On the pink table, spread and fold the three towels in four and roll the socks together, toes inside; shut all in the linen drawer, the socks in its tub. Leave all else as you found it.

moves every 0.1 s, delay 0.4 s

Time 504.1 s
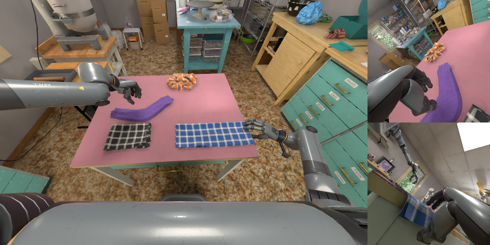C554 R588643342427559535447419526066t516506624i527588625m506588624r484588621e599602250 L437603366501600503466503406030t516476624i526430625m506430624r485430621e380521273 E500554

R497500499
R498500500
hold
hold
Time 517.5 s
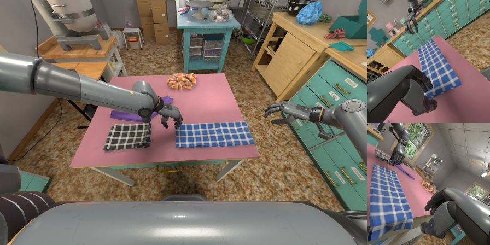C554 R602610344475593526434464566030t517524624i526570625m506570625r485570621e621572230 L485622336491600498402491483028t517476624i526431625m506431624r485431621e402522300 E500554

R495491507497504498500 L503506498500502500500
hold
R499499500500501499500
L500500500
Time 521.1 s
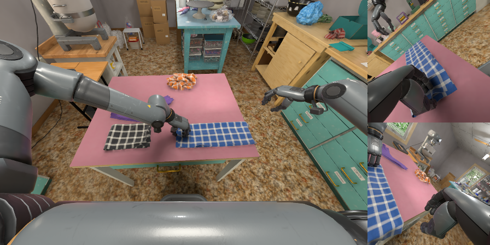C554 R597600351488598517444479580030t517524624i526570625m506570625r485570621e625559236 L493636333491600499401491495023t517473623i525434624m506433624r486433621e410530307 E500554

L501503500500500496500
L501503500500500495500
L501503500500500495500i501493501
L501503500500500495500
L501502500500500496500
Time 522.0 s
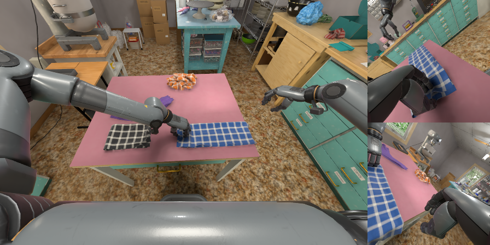C554 R597600351488598517444479580030t517524624i526570625m506570625r485570621e625559236 L494636333502600500400502496025t517474623i525432625m506432625r486433621e405533305 E500554

Li500498500
L500503500500500500500i500499500
Lm500499500
hold
Li500501500m500501500r500503500
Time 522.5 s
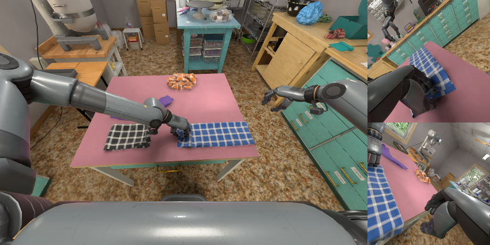C554 R597600351488598517444479580030t517524624i526570625m506570625r485570621e625559236 L494636333504600500400504496026t517474623i526431625m506432625r486433621e405534305 E500554

Lt500492499i500506499m500503499r501506500
Lt501482495i499511497m500506498
Lt503473491i499516495m500508497
L500502500t503473489i499515495m500509497r500502500
Lt502485494i499509497r500502500
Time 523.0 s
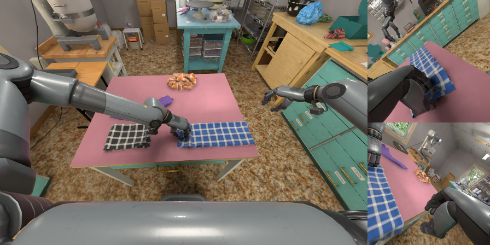C554 R597600351488598517444479580030t517524624i526570625m506570625r485570621e625559236 L494636333504600500400504496025t517474623i525432625m506433625r486435621e405534305 E500554

L499502500t501490497i499508498m500504500r500503500
Lt501493498i499508498r500503500
Lt501497499i500506499r500503500
L500503500t500501501i500504500m500502500r500503500
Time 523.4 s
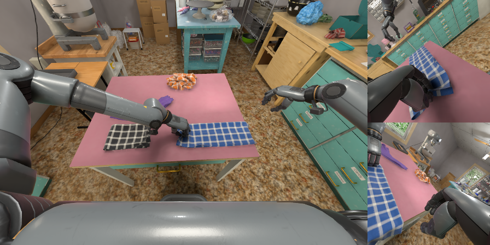C555 R597600351488598517444479580030t517524624i526570625m506570625r485570621e624559236 L494637333504600500400504496000t518456618i525441622m506441622r486439621e405534305 E500554

Lt500502502i500502500
Lt500503502i500501500m500501501r500502500
L498504500t501498499i500503499m500502500r500502500
Lt501496499
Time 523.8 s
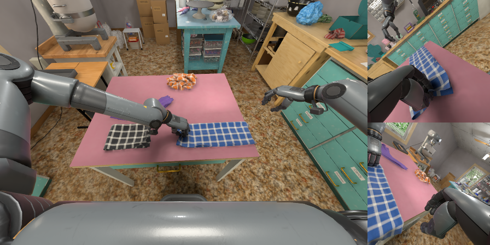C554 R597600351488598517444479580030t517524624i526570625m506570625r485570621e625559236 L494636333504600500400504496000t518457620i524442623m506442623r487443621e405534305 E500554

L498503500t501491497i500506498m500503499
Lt502484493i499510496m500506498r500501500
Lt504477489i499515494m500508497
Lt504477488
Lt504477488i499516494
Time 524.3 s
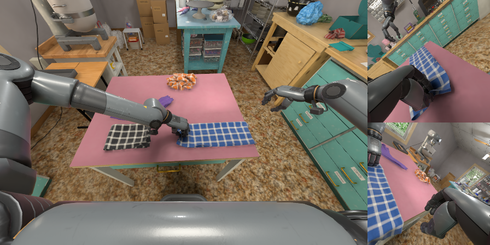C554 R597600351488598517444479580030t517524624i526570625m506570625r485570621e624559236 L494636333504600500400504496000t517459621i524443623m506443623r487446621e405534305 E500554

L498504500t504476488m500508497r500501500
Li499517493r500502500
L498504500m500509497
L498503500t504475487m500509496r500502500
Li499518493
hold
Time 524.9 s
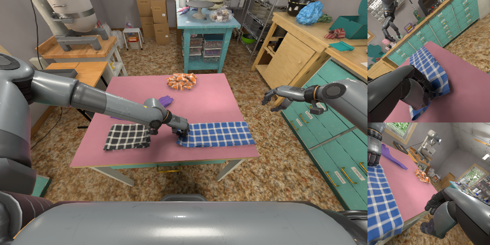C554 R597600351488598517444479580030t517524624i526570625m506570625r485570621e625559236 L494636333504600500400504496000t517456621i524444624m506445624r487448621e405534305 E500554

Lm500509496
Lt505474487i499518492r500501500
Lm500509496
hold
L499503500500500501500t505473486i498519492m500510496r500501500
L500499500500500502500
L500494500500500503500i498519491
L502487500500500504500i498520491m500509495r500501500
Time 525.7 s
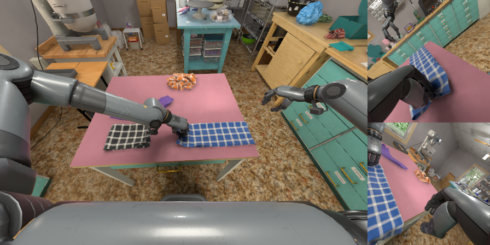C554 R597600351488598517444479580030t517524624i526570625m506570625r485570621e625559236 L494636333504600500400504496000t516456621i524444624m506446624r487450621e405534305 E500554

L503482500500500505500t505473486
L504479500500500505500
L504479500499500505500
L503481500499500505500i498521490m500507496r500501499
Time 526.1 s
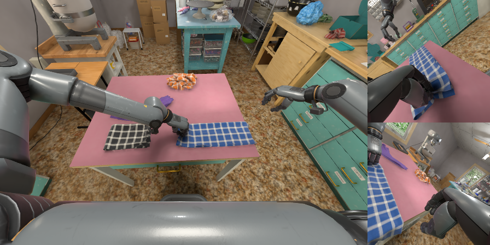C555 R597600351488598517444479580030t517524624i526570625m506570625r485570621e625559235 L495633332500600500400500496000t516455621i524444625m506450623r487451621e406531305 E500554

L503484500500500505500t505473485e506486500
L502488500r500501500e506489500
R500500500 L501493500500500502500
L500497500
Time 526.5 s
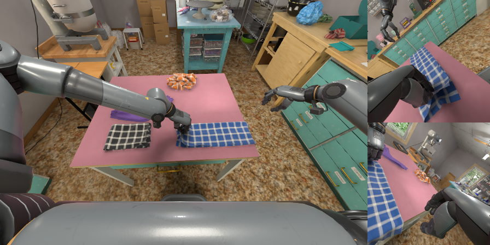C554 R597600351488598517444479580030t517524624i526570625m506570625r485570621e625559236 L496625333492600500400492496000t516455621i524444625m506450623r487452621e407525304 E500554

hold
hold
hold
hold
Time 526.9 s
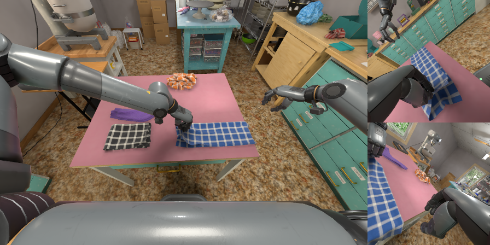C554 R597600351488598517444479580030t517524624i526570625m506570625r485570621e625559236 L496621333489599500401489495000t516455621i524444625m506450623r487452621e409522304 E500554

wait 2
L499503500
L498507500500500501500
L496510500500500503500
L496513499499500503500
L497516499500500503500
L497518500500500504500
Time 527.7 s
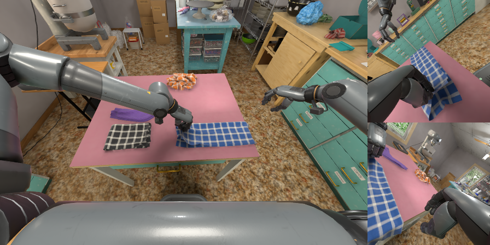C554 R597600351488598517444479580030t517524624i526570625m506570625r485570621e625559236 L496622333488599500401488496000t516455621i524444625m506450623r487452621e409522305 E500554

L497517500500500504500
L498514500500500503500
L500510499500500502500
L500507500500500502500e506500503
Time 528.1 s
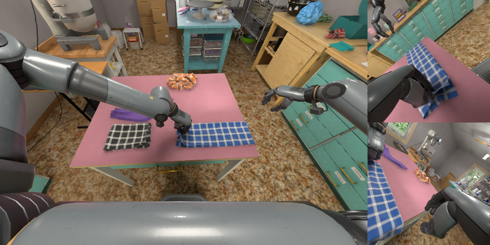C554 R597600351488598517444479580030t517524624i526570625m506570625r485570621e625559236 L494629332483599499402483496000t516455621i524444625m506450623r487452621e412525307 E500554

L500504500
hold
hold
hold
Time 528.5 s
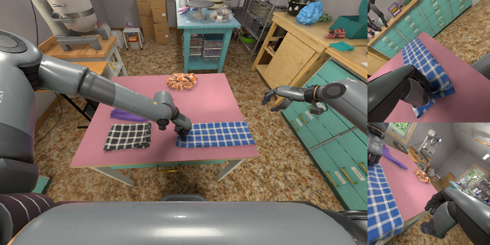C554 R597600351488598517444479580030t517524624i526570625m506570625r485570621e625559236 L494634332479598499402479496000t516454621i524444625m506450623r487452621e415527309 E500554

Lt505476488i498519492m500506497r500499500
Lt503489495i499511495m500500499r500495500
Lt501504501i500501499m500494501r499493499
Lt501510502i500498500m500492502r499492500
Lt501512503i500498500m500493502r499493500
Lt501510502i500498500
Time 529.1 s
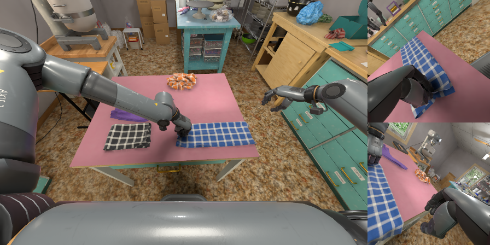C554 R597600351488598517444479580030t517524624i526570625m506570625r485570621e625559236 L494635332479598499402479496000t516455621i524444625m506450623r487452621e415527309 E500554

Lt500503501
hold
Lt500502500i500497500m500497500r500496500
Lt500502499
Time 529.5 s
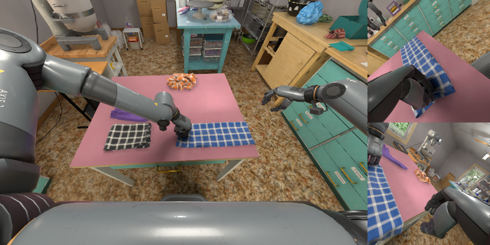C554 R597600351488598517444479580030t517524624i526570625m506570625r485570621e625559236 L494635332479598499402479496006t517464624i524442625m506442625r487443621e415527309 E500554

Lm500497500
hold
Lt500504500i500496500m500496500r500497500
hold
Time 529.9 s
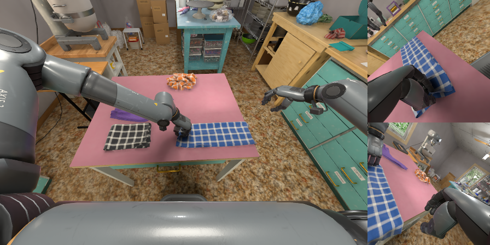C554 R597600351488598517444479580030t517524624i526570625m506570625r485570621e625559236 L494635332479598499402479496012t517468624i525439625m506440625r486439621e415527309 E500554

hold
hold
hold
hold
R495500499499497500500 L500494500t500501500i500499500m500499500r500499500
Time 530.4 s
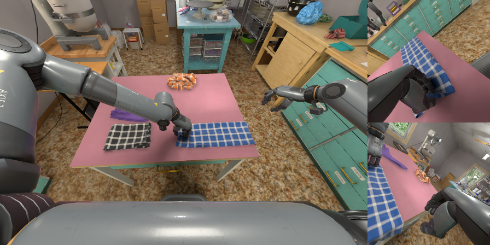C554 R597600351488598517444479580030t517524624i526570625m506570625r485570621e625559236 L494635332479598499402479496020t517471623i525435625m506435625r486435621e415527309 E500554

R489500498499494499500 L499488500500499500500t500502500i500498500m500497500r500497500
R482499498498492499500 L498482500500498500500
R475500496497490498500t500499500i500501500m500501500r500501500 L496477501500497500500t500502500i500498500r500497500
R467501495498487498500 L489474504500493500500t500502500r500499500
R462503495498486498500t500498500 L480473507500489500500i500499500m500499500r500499500e481481483
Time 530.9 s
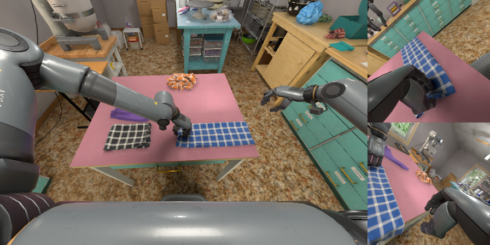C555 R595601350488598516440480578030t517524624i526570625m506570625r485570621e624559237 L494632332479598499402479495022t517472623i525434625m506434625r486434621e414526308 E500554

R463504495499488499500t500499500 L472476510500486499500i500499500e478483480
R466505495499490499500t500499500i500501500m500501500r500501500 L468480511500485499500t500501500i500499500m500499500r500499500
R468507495499490499500 L467483512500485499500
R470507495499491499500t500499500 L466484514500485500500t500501500i500499500m500499500r500499500
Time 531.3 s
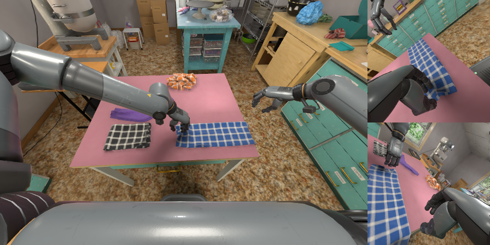C554 R581601348489599510426485566031t517523624i526571625m506571625r485571621e624559242 L489621334479598497403479485026t517474623i525432625m506432625r485432621e408519303 E500554

R470508495499491499500 L465486514500485500500t500501500
R468508495499491499500t500499500i500501499m500501499r500501500 L465487514500485499500t500501500i500499500r500499500
R465508494499491499500t500499500 L465488514501486499500e485496479
R462509494500490499500t500498500i500502500m500502500r500502500e494510517 L466488515501486500500
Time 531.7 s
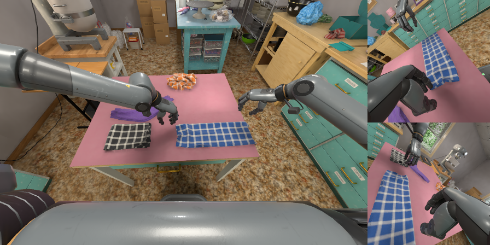C554 R567604346490599507417488554033t516522623i526572625m506572625r485572621e624561248 L474613340482598493409481463028t517475623i526431625m506431625r485431621e397515293 E500554

R460509494500489499500 L469489515501486500500
R459509493499489499500t500498500 L470491515501487500500
R458509492499490499500m500501500 L472492515501487500500
R457508492500490499500t500498500i500501500m500502500r500501500 L473492515501488499500
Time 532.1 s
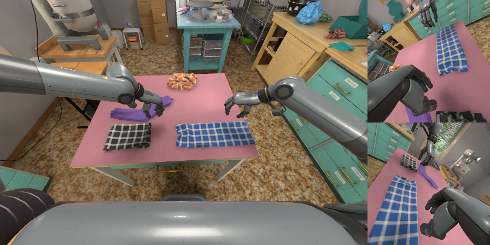C554 R551608343491600504409490541035t516521623i526573624m506573624r485573621e621566256 L459607346486598490420483443029t517476623i526430625m506430625r485430621e389513283 E500554

R458509492500490498500 L474493514501488499500
R458510492500490498500i500502500r500502500 L475494514500488500500
R459512493500490499500 L474494515500489500500
R460514493500491499500m500501500 L474493515501489500500
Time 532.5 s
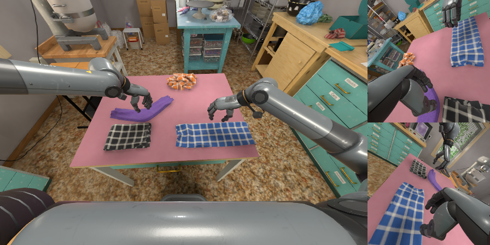C555 R532612340493600502404493526038t516519623i526574625m506574625r485574621e615573266 L446603353489599489432485428029t517476623i526430625m506430625r485430621e385514277 E500554

R460516492500491498500 L473493514501488500500
R462518492500491498500 L473493513501489500500e499498496
R467520493500492498500 L476494512500490500500
R474520494500493498500 L481494510500492500500
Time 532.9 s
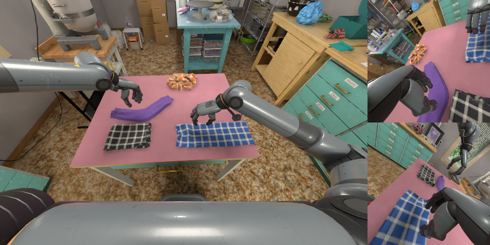C555 R514618336496600500401496511041t516518623i526576625m506576625r485576621e606580276 L435601359492599488446485417029t517476623i526430625m506430625r485430621e383515274 E500554

R482516495500495499500 L486496507500494501500
R488511496501497500500 L490497504500496501500
R494505498 L495499502
R498501500500500500500
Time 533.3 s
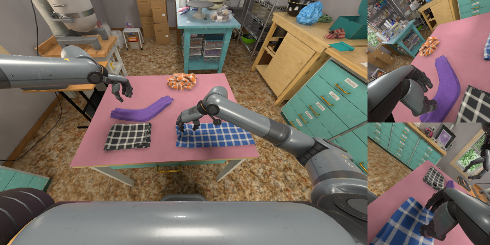C555 R500626333500600500400500498041t516518623i526576625m506576625r485576621e596585284 L425598364494599487460486410029t517476623i526430625m506430625r485430621e383514273 E500554

hold
hold
R501501500
R501505499
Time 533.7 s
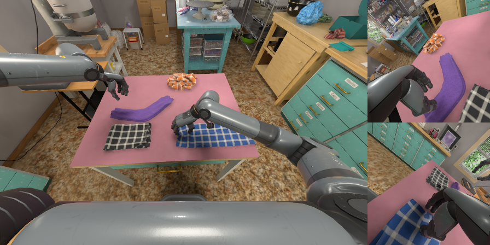C554 R496629333500600500400500496041t516518623i526576625m506576625r485576621e593587286 L422597366494599487463486408029t517476623i526430625m506430625r485430621e382514273 E500554

R500510500
R500513500
R500513500
R500512500
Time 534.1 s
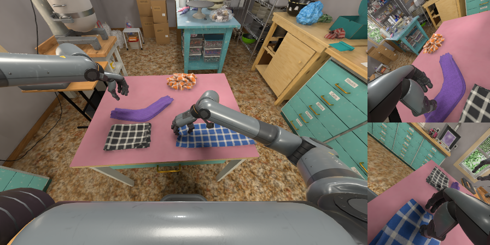C554 R496630332500600500400500496041t516518623i526576625m506576625r485576621e593587285 L422597366494599487463486408029t517476623i526430625m506430625r485430621e382514273 E500554

R500510500
R501508500
Rt501500500
R502506500t501500500
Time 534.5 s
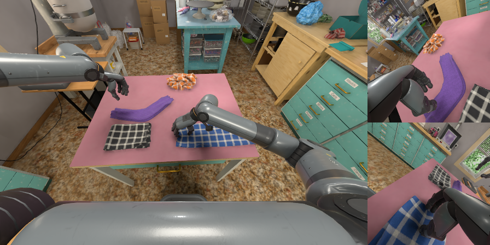C555 R496636333499600500400499496041t516518623i526576625m506576624r485576621e592589284 L422597366494599487463486408029t517476623i526430625m506430625r485430621e382514273 E500554

R502505500i500501500
Rm500502501 L500500501
R502504500
Ri500501500
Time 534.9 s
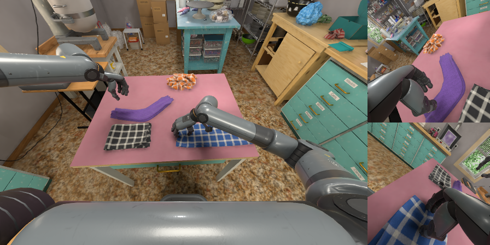C554 R496636333499600501400499496041t516518623i526575625m506575624r485576621e592589284 L422597366494599487463486408029t517476623i526430625m506430625r485430621e382515273 E500554

Rm500502502
hold
Rt501499501
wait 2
Rt501499500
Rt501502500i500498500m500500501r500498500
R502504500t500505499i500499500m500499500r501494500
R503504500t501511498i500496500m500497500
Rt502522495i499490499m500494499
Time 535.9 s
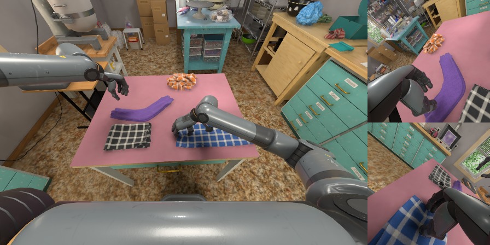C554 R496636333499600501400499496042t517518624i526576624m506575624r485576621e593589284 L422597366494599487463486408029t517476623i526430625m506430625r485430621e382514273 E500554

R504504500t503529491i499484497m500490498r500498500
R505504501t502527490i499483495m500488497r500497500
R505503501t501517493i499488496m500489498r500495500
Rt500507498i499492498r500495500
R502502500t501503500m500496501r500495500
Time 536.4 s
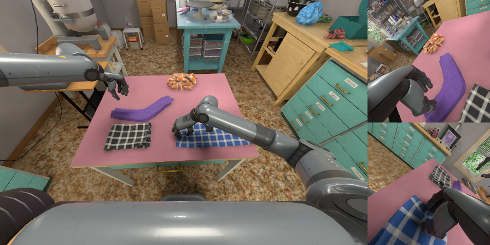C554 R496636333499600500400499496021t518534621i526569624m506573624r485570621e593589284 L422597366494599487463486408029t517476623i526430625m506430625r485430621e383514273 E500554

R503503500i499492499r500495500
R504504500t501503500m500497500r500495500
Rt500503500m500497500r500496500
R505504500t501504499i499492498m500497500r500497500
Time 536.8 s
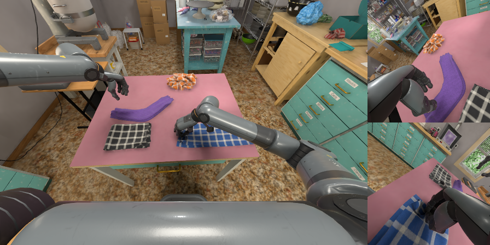C554 R497636333499600500400499496000t518549616i525562623m506561622r486565621e593589284 L422597366494599487463486408029t517476623i526430625m506430625r485430621e382514273 E500554

Rt501507497i499489497m500496499r500497500
R505505500t501510496i499488496m500495499
R505504500t502515493i499485495m500493498
R505504501t503516492i499484494r500498500
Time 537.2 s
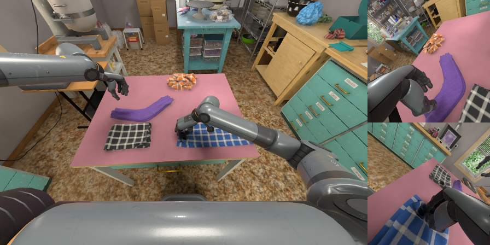C554 R498636333499600500400499496000t518548618i525561623m506559623r486560621e594588283 L422597366494599487463486408029t517476623i526430625m506430625r485430621e383514273 E500554

R505505501t503516491i499483493m500492497
Rt503516492i499482493m500491497r500498500
R504504500
Rr500498500
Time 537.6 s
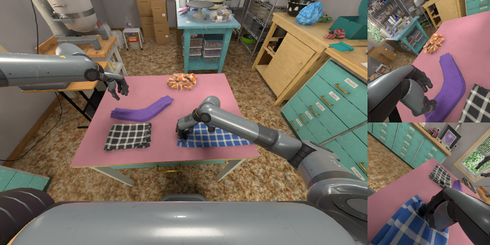C554 R499636333499600500400499496000t518550618i525559624m506558623r487557621e595588283 L422597366494599487463486408029t517476623i526430625m506430625r485430621e383514273 E500554

R503504500t504515492i499485494m500493497r500498500
Rt500486507i500503502m500502502r500497499
R500500500500500500500t500490506i500499501m500498502r501494499
Ri500497500
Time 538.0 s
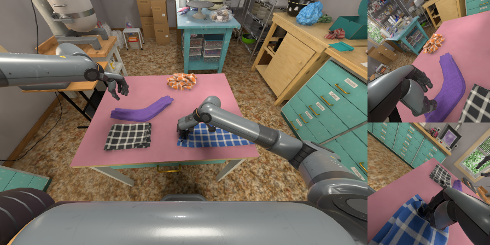C554 R499636333499600500400499496000t517553617i524555623m506555623r487555621e595588283 L422597366494599487463486408029t517476623i526430625m506430625r485430621e383514273 E500554

Rt500494504i499494500m500496501r500496500
Rt500495503i499493499m500495500
Rt500497503i499491499m500494500
Rt501500500i499491497m500497498
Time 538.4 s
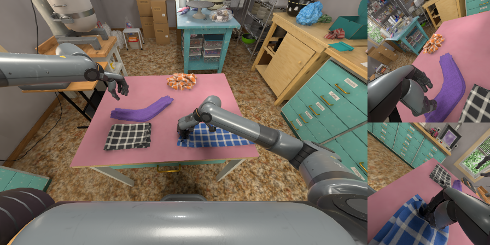C554 R499636333499600501400499495000t517550620i524558625m506555624r487550621e595588283 L422597366494599487463486408029t517476623i526430625m506430625r485430621e382514273 E500554

Rt503514494i499482494m500492496
Rt505527485i498475489m500488493
Rt505529484i498473488m500487493
R502501500t505526485i498476489m500488493
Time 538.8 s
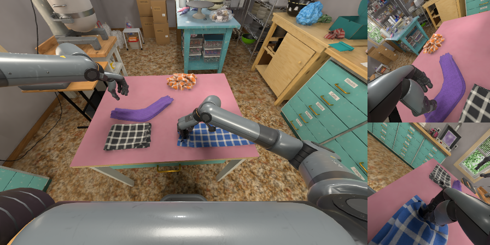C554 R499635333499600501400499495000t517549623i524557626m506552626r487548621e595588283 L422597366494599487463486408029t517476623i526430625m506430625r485430621e383514273 E500554

R501497500499501499500t504514493i499484493m500493496r500503500
R499491501499503499500t502497499i500496498m500499498r500505500
R497484501500505499500t501484502i500504499m500507499r499508500
R496482501500507499500t501489502i500498498m500502499r500504500
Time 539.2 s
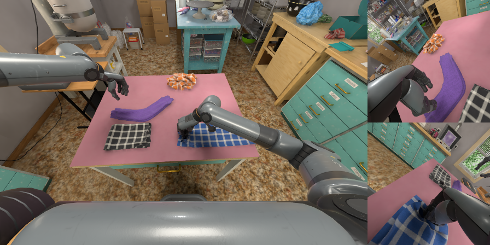C554 R499635333499600501400499495000t516551622i524555626m506552625r487548621e595588283 L422597366494599487463486408029t517476623i526430625m506430625r485430621e383514273 E500554

R496484502500511499500t500485502i500504499m500507500r499508500
R497488503500514499500t500493501i500503500m500503500r500505500
R498492505500516499500t500492500i501507500m500507500r499508500
R498494507500516499500t500496500i500503500m500504500r500504500
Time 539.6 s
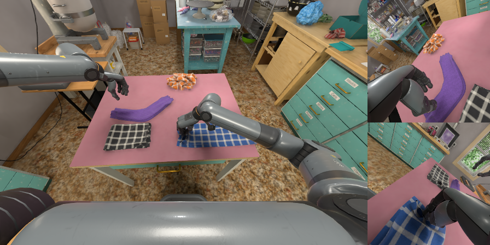C555 R498631333500600500400500501000t517545622i524557625m506555624r487554621e595587284 L422597366494599487463486408029t517476623i526430625m506430625r485430621e382514273 E500554

R498495508500515499500t500495500i500504500m500505500r500504500
R499496508500515499500t500496500i500504500r500503500
R499497508500516499500m500503500r500503500
R499498508500516499500t500497500i500503500m500503500r500503500
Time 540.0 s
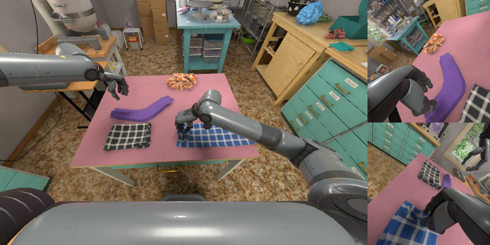C554 R497626335502600499403502523012t517533623i525561625m506561624r486561621e594588283 L422597366494599487463486408029t517476623i526430625m506430625r485430621e382514273 E500554

R500499508501515499500
R500499508501515500500t500497500i500502500m500502500r500502500
R499499508500516500500
R499499508500516500500i500502500m500501500r500502500
